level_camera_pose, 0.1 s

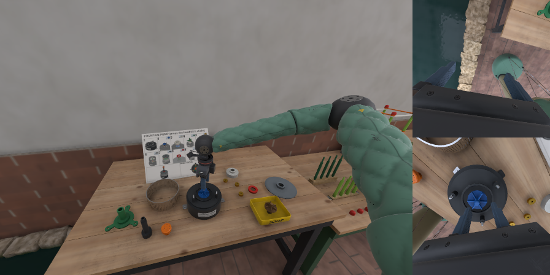R -3 506 534, 0 100 0, 31 0 95, 44. L -631 299 105, 0 100 0, 98 0 21, 110. Base. Camera 641, 0 44 90, 100 0 0
R499626384500600500531500595044 L342575276500600500598500521110 B500500500

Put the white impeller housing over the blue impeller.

R506623392500600500531500595056
